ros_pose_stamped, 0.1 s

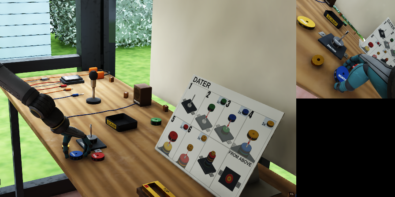R 346 -320 814, 0 0 -100, 93 -38 0, 49, tips 12 8 105, 20 70 106, 5 70 106. Base. Camera -382 -1380 1459, 67 67 -33, 71 -70 4
pose: {position: {x: 0.3463, y: -0.3202, z: 0.8136}, orientation: {x: -0.830, y: -0.557, z: 0.001, w: 0.000}}
gripper: {position: 0.0491}
thumb: {thumb_x: 0.0123, thumb_y: 0.0083, thumb_z: 0.1049}
index: {index_x: 0.0202, index_y: 0.0700, index_z: 0.1055}
middle: {middle_x: 0.0052, middle_y: 0.0699, middle_z: 0.1056}
base: {forward: 0.0000, left: 0.0000, turn_left: 0.000}

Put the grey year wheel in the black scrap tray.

pose: {position: {x: 0.3464, y: -0.3204, z: 0.8138}, orientation: {x: -0.830, y: -0.557, z: 0.001, w: -0.001}}
gripper: {position: 0.0558}
thumb: {thumb_x: 0.0124, thumb_y: 0.0050, thumb_z: 0.1048}
index: {index_x: 0.0201, index_y: 0.0731, index_z: 0.1054}
middle: {middle_x: 0.0052, middle_y: 0.0730, middle_z: 0.1056}
